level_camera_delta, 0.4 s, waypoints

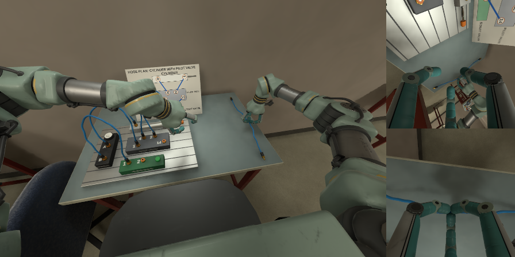R 322 533 529, -2 100 1, -22 1 -97, 3, tips 0 -9 133, 8 4 133, -10 6 134. L -30 362 359, 38 80 47, -42 -30 85, 43, tips 0 30 147, 26 -15 147, -26 -14 146. Base. Head -10 48. Camera 580, 0 75 67, 100 0 0

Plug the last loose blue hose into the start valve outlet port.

R371422485518546529497t500504497i495498497m507495496 L537538497492497506501t500500499i500500499m500500500 B500500500
